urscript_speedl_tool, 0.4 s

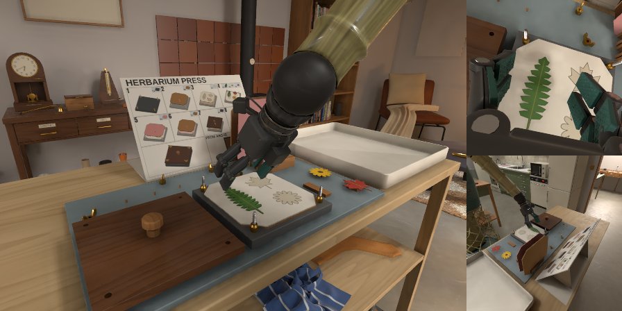R 20 216 503, -34 80 50, 82 0 57, 82. Base. Camera 1140, 0 34 94, 100 -1 0

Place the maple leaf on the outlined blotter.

speedl(in_tool([-0.021, 0.187, -0.044, -0.01, -0.01, 0.01]), a=5)
rq_move(68)
set_base([0.000, 0.000, 0.000])
